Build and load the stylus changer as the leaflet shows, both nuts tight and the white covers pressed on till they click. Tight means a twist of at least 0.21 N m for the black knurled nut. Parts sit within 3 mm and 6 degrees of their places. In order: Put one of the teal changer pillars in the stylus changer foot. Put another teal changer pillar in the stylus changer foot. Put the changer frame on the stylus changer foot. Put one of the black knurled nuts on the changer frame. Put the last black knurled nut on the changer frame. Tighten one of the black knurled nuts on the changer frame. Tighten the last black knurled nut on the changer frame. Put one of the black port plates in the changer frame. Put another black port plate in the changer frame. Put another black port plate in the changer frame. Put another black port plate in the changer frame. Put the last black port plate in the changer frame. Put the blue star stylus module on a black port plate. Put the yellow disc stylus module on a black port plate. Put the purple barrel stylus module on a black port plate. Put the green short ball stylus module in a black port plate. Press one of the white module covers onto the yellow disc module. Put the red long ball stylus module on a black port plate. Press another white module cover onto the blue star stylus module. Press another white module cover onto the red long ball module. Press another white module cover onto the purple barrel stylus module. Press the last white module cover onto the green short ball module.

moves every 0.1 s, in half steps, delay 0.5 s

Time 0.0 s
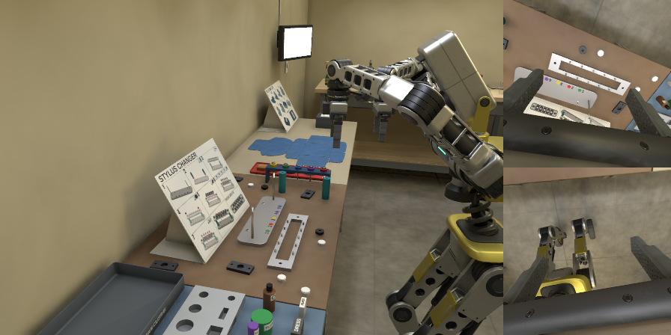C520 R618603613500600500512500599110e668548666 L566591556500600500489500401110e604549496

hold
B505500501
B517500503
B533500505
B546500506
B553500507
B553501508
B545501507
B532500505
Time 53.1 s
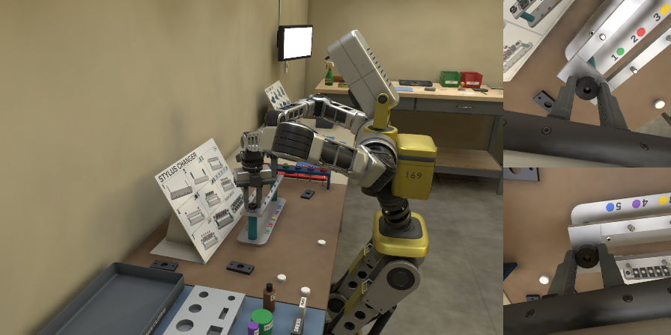C520 R524643621500600499464499407029e570587677 L503643546500600500597500525029e526568481

R502502501500612500500 L500502500501610498500
R502502501498612499500e501492498 L500502500501612498500e497514493
R502502501500612500500 L500502500500612500500
R502502501501612498500 L500502500500610500500
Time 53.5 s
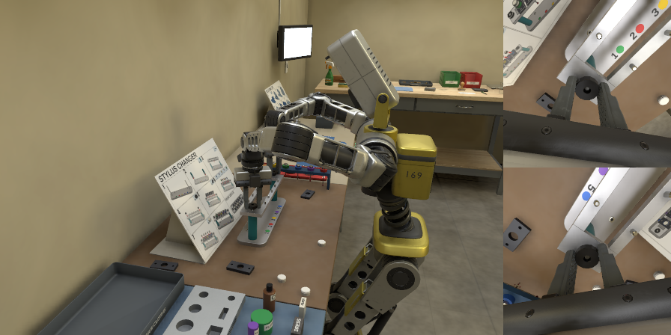C520 R523643621500600500407500464029e570585676 L503643546500600500600500503029e526569481

R502502501499612497500e501490498 L500502500500610500500e498512496
R502502501498612499500 L500502500500610500500
R502502501500612500500 L500502500500612500500
R502502501499612497500e501490498 L500502500500612500500e498512496
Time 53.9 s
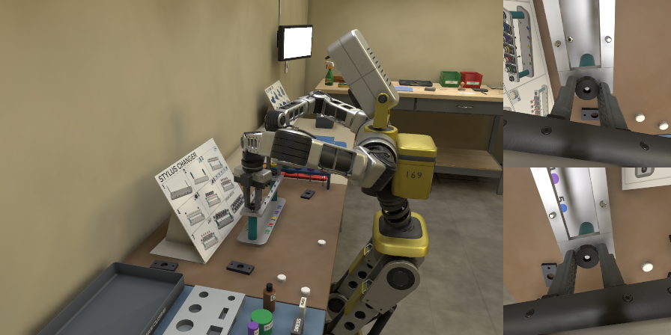C520 R523643621499600500410500544029e570583676 L503643546500600500570500429029e525572480

R502502501499612497500 L500502500500610500500
R502502501500612500500 L500502500500610500500
R502502501500612500500e502488497 L500502500500604500500e498508499
R502502501500612500500 L500502500500566500500
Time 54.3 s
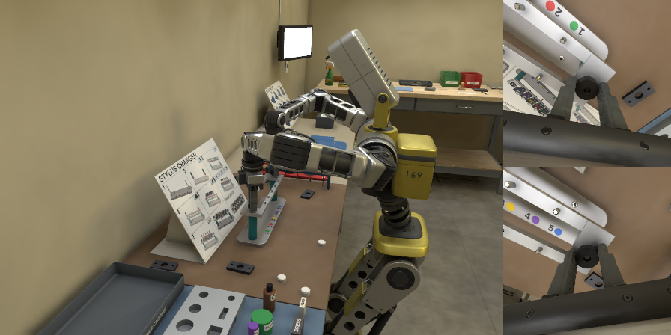C520 R523643621499600500472500596029e570581676 L503643546500600500496500400029e524575479

R502502501498612499500 L500502500500524500500
R502502501498612499500e500488496
R500502500500612500500
R500502500500612500500
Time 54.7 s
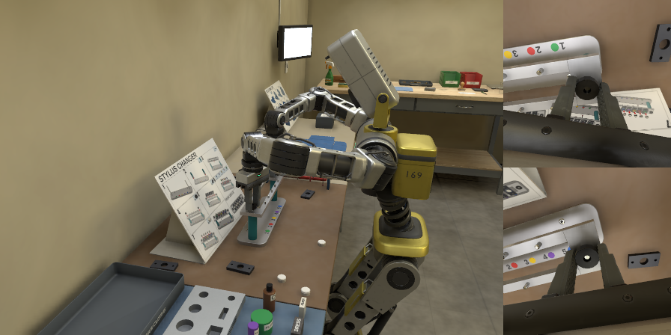C520 R523643621499600500552500586029e570579675 L503643546500600500425500434029e524577478

R500502500500604500500e502486497
R500502500500566500500
hold
hold
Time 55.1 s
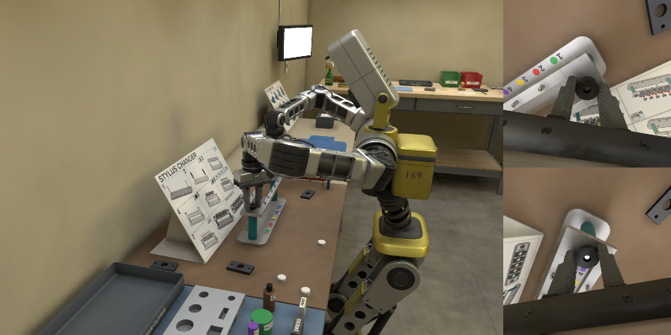C520 R523643621500600500598500520029e571576675 L503643546500600500413500450029e524577478

hold
R500502500500500500510 L500502500500500500510
L500502500500500500509
R500500500
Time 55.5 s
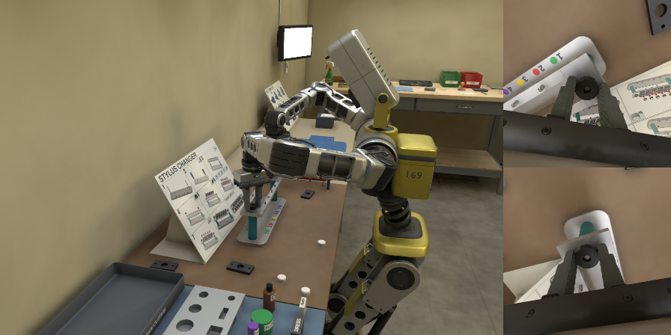C520 R523643621500600500592500461029e571574674 L503643546500600500413500450029e524577478

hold
R500498500500474500500 L500500500500476500500
R498498499500430500500 L500500500500432500500
R498500499500400500500 L500500500500400500500e502488504
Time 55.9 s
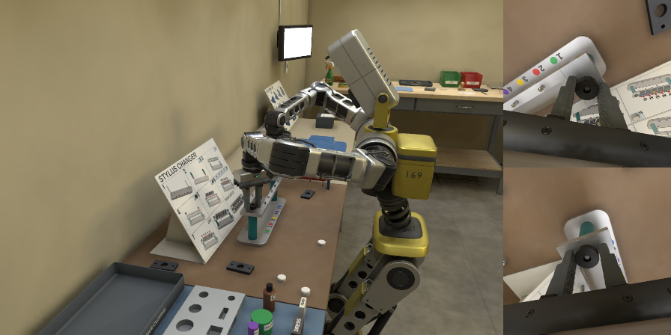C520 R524644621500600500592500460039e571575674 L503643546500600500413500450039e524577478

R500502500500390500500 L500500500500390500500
R502500501500388500500e499508502 L499500502500388500500
R500500500500388500500 L500500500500388500500
R500500500500388500500 L500500500500388500500e502486504
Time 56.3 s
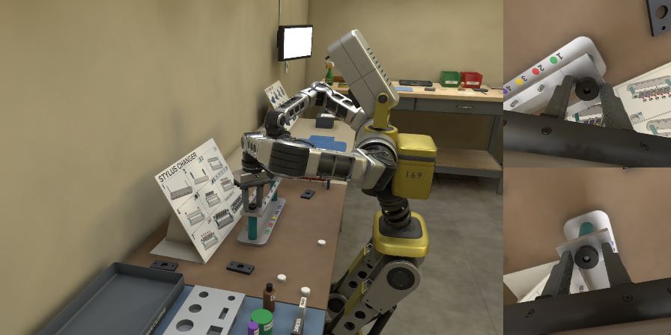C520 R524643621500600500596500474039e571576674 L503643546500600500421500439038e524577478

R500500500500388500500 L500500500500390500500
R500500500500388500500 L499498502500390500500
R500502500500388500500e499508502 L500500500500388500500e505486503
R500500500500388500500 L500500500500388500500
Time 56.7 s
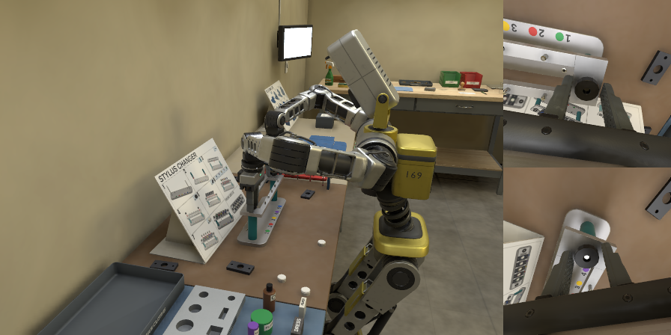C520 R524643621500600500585500552039e570578675 L503643546500600500490500401038e524575479

R500500500500388500500 L500500500500390500500
R500500500500388500500e499508502 L500500500500390500500e504482505
R500500500500388500500 L500500500500388500500
R500500500500388500500 L500500500500388500500
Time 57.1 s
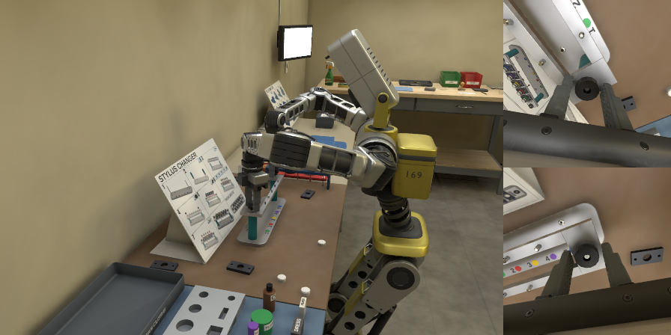C520 R524644621500600500519500598039e570581676 L503643546500600500566500425038e525572480

R500502500500388500500e501508503 L500500500500388500500
R500500500499388502500 L500500500500390500500e502496501
R500500500500388500500 L500500500499390502500
R500500500502388501500 L500500500500388500500
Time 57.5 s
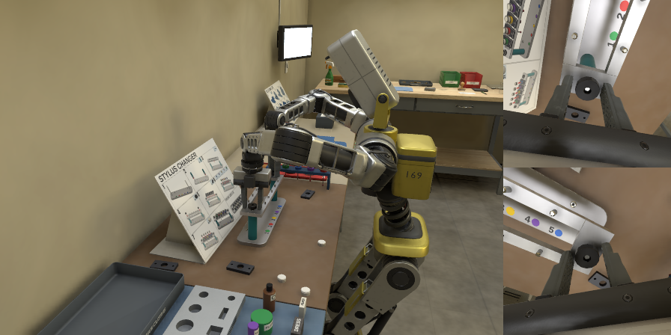C520 R523643621500600500441500580039e570583676 L503643546501600500600499497038e526568481

R500500500500388500500e500506500 L500500500500388500500e499504497
R500500500500388500500 L500500500500390500500
R500500500500390500500 L500500500500390500500
R500500500500388500500e502506501 L500500500500388500500e498502499
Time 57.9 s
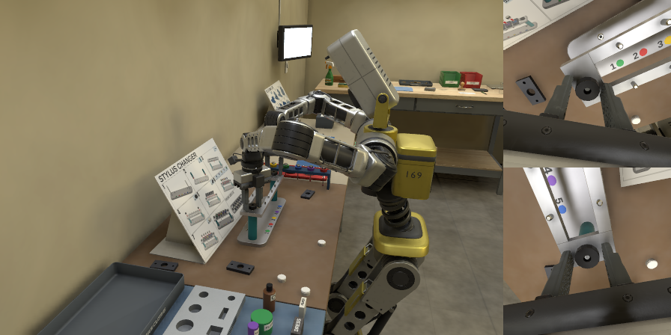C520 R524643621500600499401500510039e570585677 L503643546500600500570500571038e526567481

R500500500499388502500 L500500500500388500500
R498500499499388502500 L500502500500388500500
R500500500500388500500e500504500 L500500500500390500500e498506499
R501500503500388500500 L500500500498390499500
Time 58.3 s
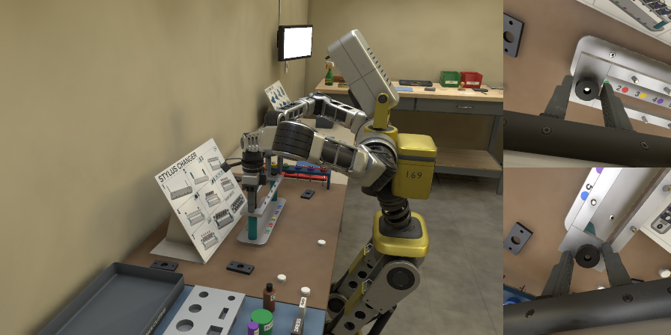C520 R523644621500600500425500434039e569587677 L503643546500600500495500600038e526566482

R500500500500388500500 L501500498500388500500
R500500500500414500500 L500498500500412500500
R500500500500458500500 L502500501500458500500
L500500500500490500500
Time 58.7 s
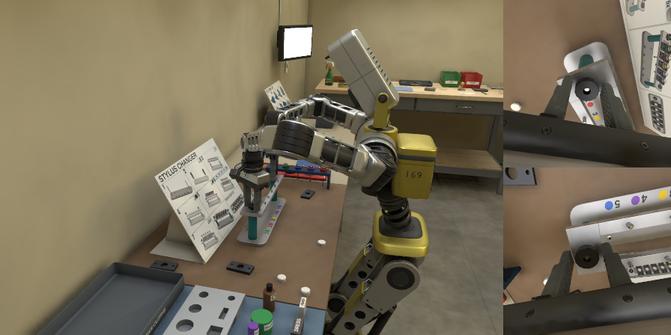C520 R523644621500600500498500400039e569588677 L503643546500600500423500564038e526567481

hold
R500500500500500500461 L500500500500500500462
hold
hold
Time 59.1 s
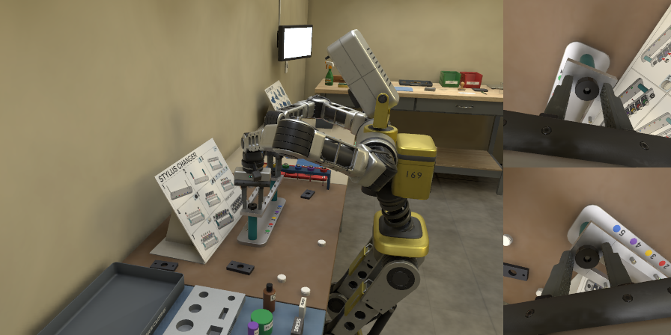C520 R524643621500600500562500422039e569589677 L503643546500600500400500500038e526566482

hold
R500500500500526500500e502494501 L500500500500526500500
R500500500500570500500 L500500500500570500500
R500500500500600500500e499490497 L500500500500600500500
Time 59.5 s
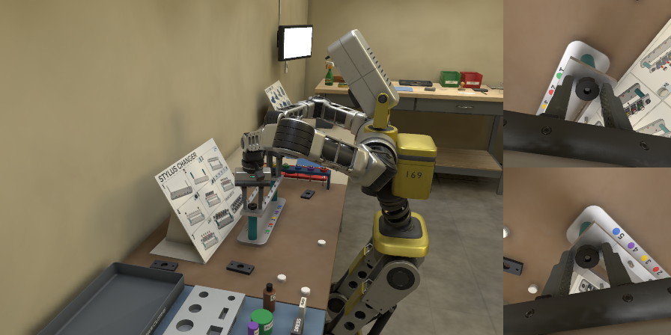C520 R524644621500600500564500423029e569590677 L503643546500600500400500499029e527566482

R500500500500610500500 L500500500500610500500
R500500500500612500500 L500500500500612500500
R500500500500614500500e501492498 L500500500500614500500e498512496
R500500500500614500500 L500500500500614500500
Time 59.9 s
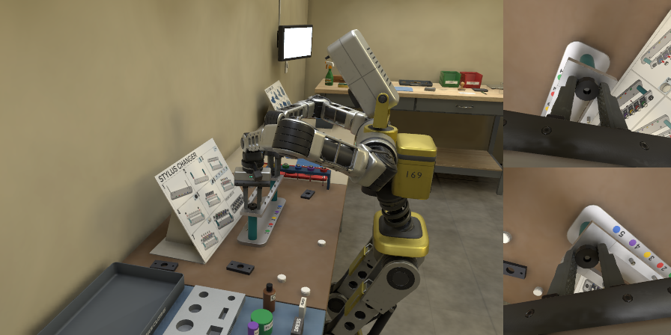C520 R524644621500600500544500410029e569589677 L503643546500600500403500522029e526567481

R500500500500612500500 L500500500500612500500
R499500502500612500500e499490497 L500500500500612500500
R499500502500612500500 L500500500500612500500
R499500502500614500500 L500500500500612500500e497510498
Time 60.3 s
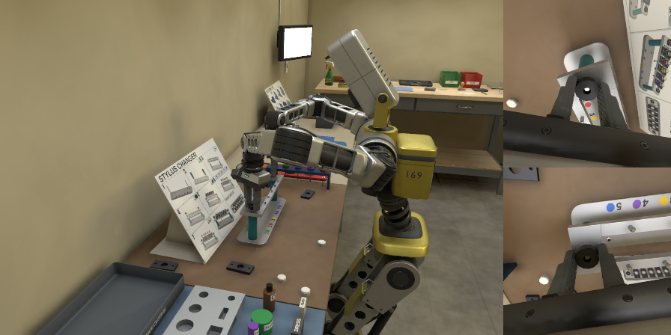C520 R524644621500600500464500407029e570587677 L503643546500600500450500587029e525571480

R501500503500614500500 L500500500500612500500
R502500501500612500500e501490498 L500500500500614500500
R502500501500612500500 L501500498500614500500
R502500501500614500500 L501500498500612500500e499508497
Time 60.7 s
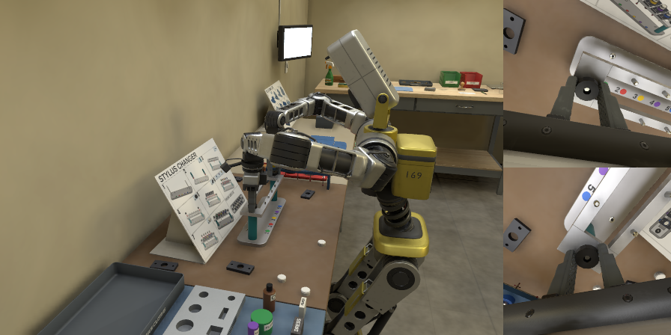C520 R523644621500600500407500464029e570586677 L503643546500600500531500595029e524574479

R502500501500614500500e503488499 L500500500500612500500
R502500501500612500500 L500500500500612500500
R502500501498612499500 L500500500500612500500
R502500501498612499500e501488498 L500500500500614500500e499508497
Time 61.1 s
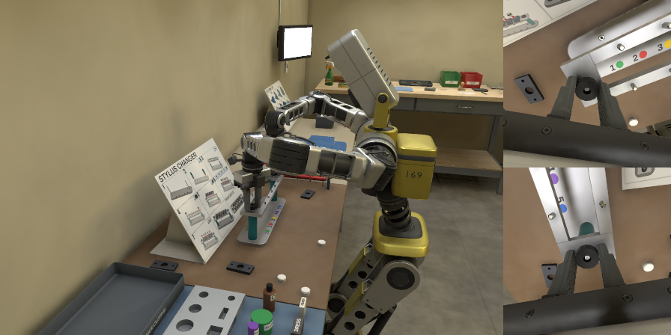C520 R523644621500600500411500545029e570584676 L503643546500600500591500541029e524576478

R502500501500614500500 L500500500500614500500
R502500501499614497500 L498500499500612500500
R502500501498612499500e503490499 L498500499500612500500
R502500501500612500500 L498500499500612500500
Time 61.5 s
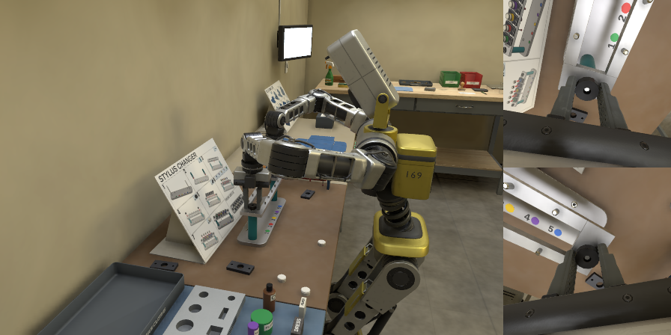C520 R523644621499600500473500596029e570582676 L503643546500600500592500460029e523579478

R502500501500612500500 L498500499500612500500e500502500
R502500501500612500500e502486497 L500500500500614500500
R503500499500612500500 L500500500500614500500
R501500498500614500500 L500500500500612500500
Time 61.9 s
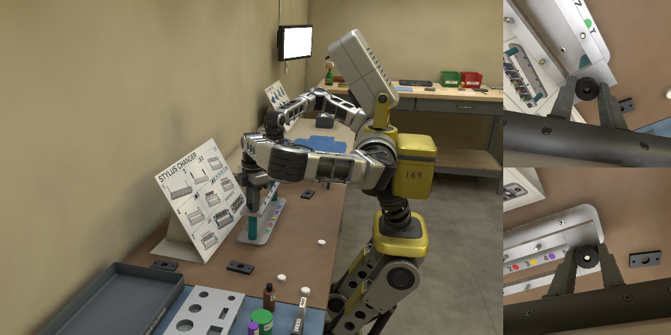C520 R523644621500600500554500584029e570580676 L503643546500600500532500405029e523581478

R500500500500614500500e502486497 L500500500500612500500
R500500500498588499500 L500500500500588500500
R500500500500544500500 L500500500500544500500
hold
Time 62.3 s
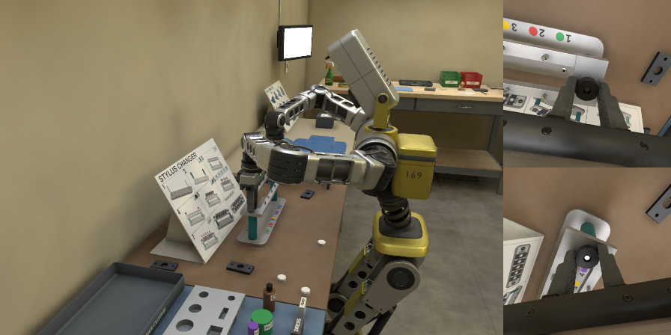C520 R523644621500600500598500517029e570577675 L503643546500600500451500413029e523582477

hold
hold
R500500500500498500510 L500500500500500500510
R500500500500498500509 L500500500500500500509
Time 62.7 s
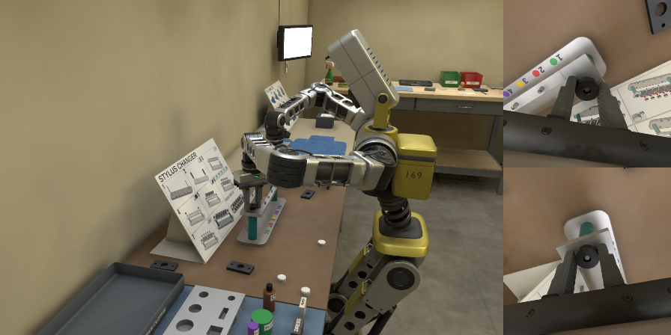C520 R523644621500600500591500458029e571575674 L503643546500600500410500456029e523584477

R500500500500500500500
hold
R500500500500476500500 L500500500500476500500
R500500500500430500500e499506502 L500500500500432500500e502492501
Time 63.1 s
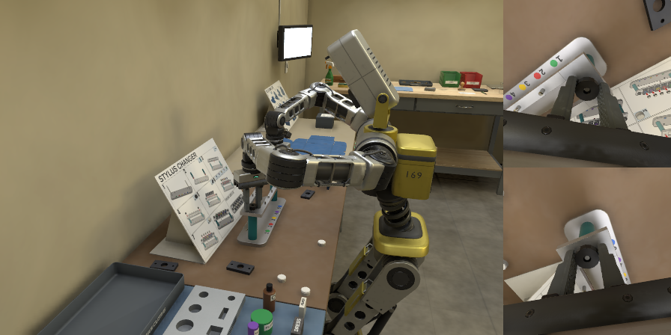C520 R523644621500600500591500457039e571575674 L503643546500600500410500456037e523584477

R500502500500398500500 L500500500500400500500
R500500500500390500500 L500500500500388500500
R500500500500388500500e499510502 L500500500500388500500e502490501
R500500500500386500500 L500500500500388500500
R500500500500386500500 L500500500500388500500
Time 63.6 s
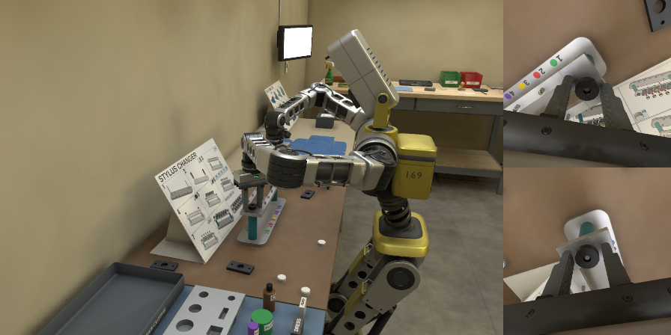C520 R523644621500600500595500470038e571576674 L503643546500600500417500445038e523583477

R500500500500388500500e499510502 L500500500500388500500e502490501
R500500500500388500500 L499500502500388500500
R500500500500388500500 L500500500500388500500
R500500500500388500500e499508502 L500502500500388500500e502490501
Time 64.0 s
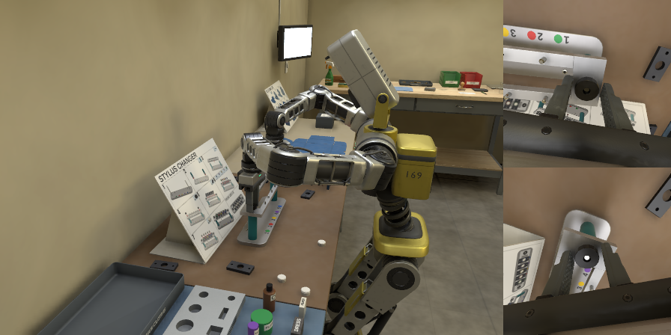C520 R523644621500600500587500549038e570579675 L503643546500600500483500401038e523581478

R500500500500388500500 L500500500500388500500
R500500500500386500500 L500498500500388500500
R500500500500386500500e499508502 L500500500500386500500e503488502
R500500500500388500500 L500500500499388502500
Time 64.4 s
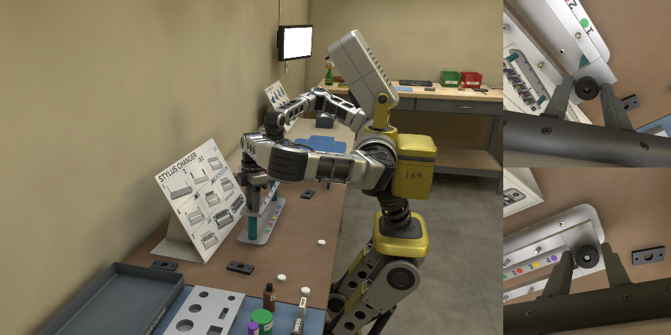C520 R524644621500600500522500598038e570581676 L503643546500600500561500421038e523580478

R500500500500388500500 L500500500499388502500
R500500500500388500500e499508502 L500500500500388500500
R500500500499388502500 L500500500500388500500
R500500500499386502500e502504501 L500500500500388500500e502484504
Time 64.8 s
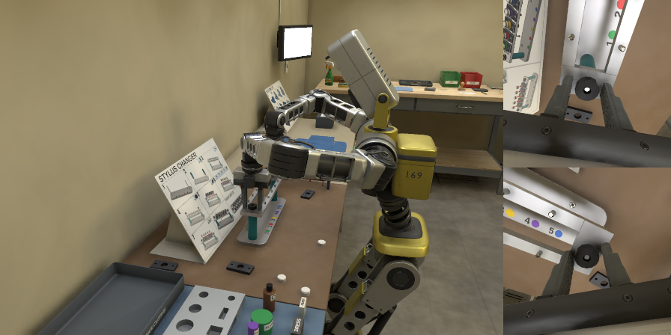C520 R523644621500600500442500581038e570583676 L503643546501600500600499492038e524577478

R500502500500386500500 L502500501500388500500
R500500500502388501500 L500500500500388500500
R500500500500388500500e498504499 L500500500500388500500
R500500500500388500500 L500500500500388500500e504484505
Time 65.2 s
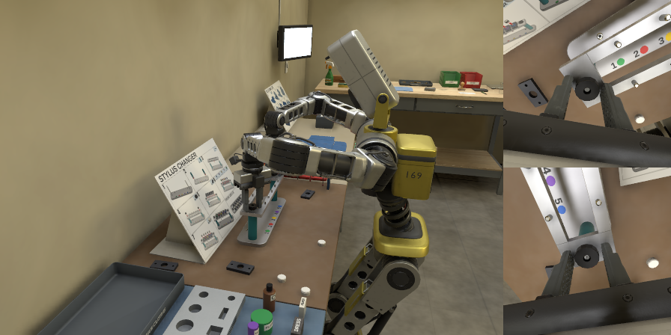C520 R523644621500600500401500512038e570585677 L503643546500600500573500568038e524575479

R500500500499388502500 L500500500500388500500
R500500500499386502500 L500500500500388500500
R500500500500386500500 L500500500500388500500e505482508
R500500500500388500500 L500500500500388500500
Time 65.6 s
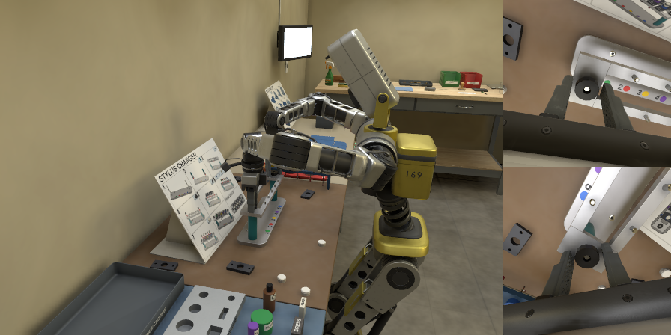C520 R524644621500600500425500434038e570587677 L503644546500600500499500600038e525573479

R500500500500388500500e498504499 L500500500500388500500
R500500500500412500500 L500500500498412499500
R500500500500456500500 L500498500500456500500
L500500500
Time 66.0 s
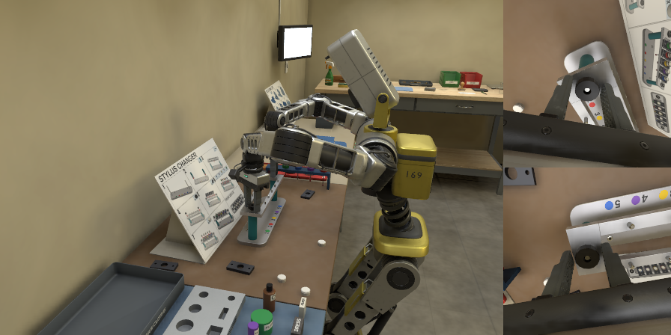C520 R523644621500600499498499400038e569588677 L503644546500600500425500566038e526569481

hold
R500500500500502500462 L500500500500502500462
L500500500
hold
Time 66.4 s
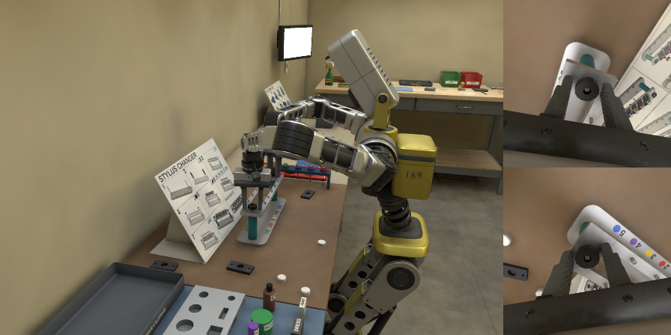C520 R523644621500600500563500422038e569589677 L503643546500600500400500503038e526566482

hold
R500500500500524500500 L500500500500524500500
R500500500500568500500e503492502 L500500500500568500500
R500500500500602500500 L500500500500602500500
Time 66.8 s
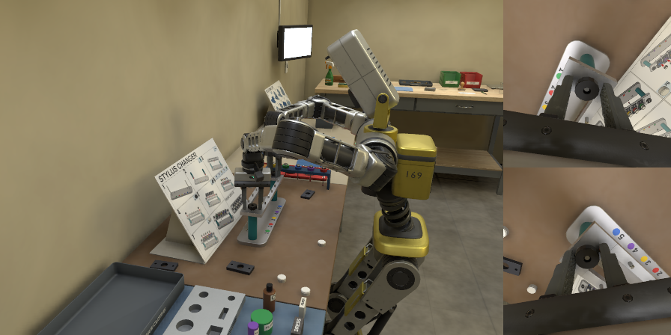C520 R524644621500600500564500423029e569589677 L503643546500600500400500502029e526567482

R500500500500612500500 L500500500500612500500e496514495
R500500500500612500500 L500500500500612500500
R500500500500612500500e499490497 L500500500500612500500
R500500500500612500500 L500500500500612500500
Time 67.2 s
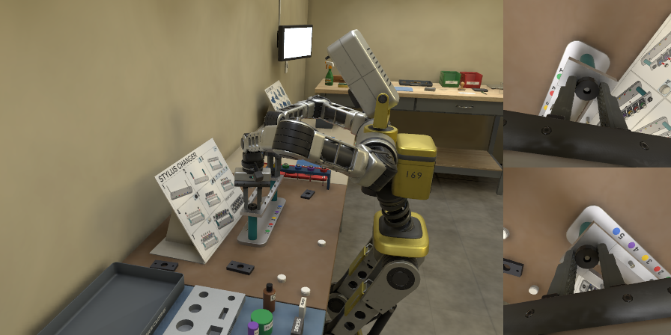C520 R524644621500600500553500415029e569589677 L503643546500600500401500515029e526568481

R500500500500612500500 L500500500500612500500
R500500500500614500500e501492498 L500500500500614500500e497510498
R500500500500614500500 L500500500500614500500
R500500500500612500500 L500500500500612500500
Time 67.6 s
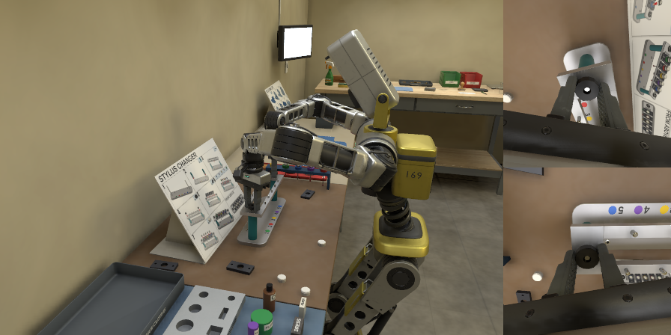C520 R524644621500600500474500403029e570587677 L503643546500600500443500582029e525571480

R502500501500612500500e501490498 L500500500500612500500
R502500501500612500500 L500500500500612500500
R502500501500612500500 L500500500500612500500e499506497
R502500501498614499500 L500500500500614500500
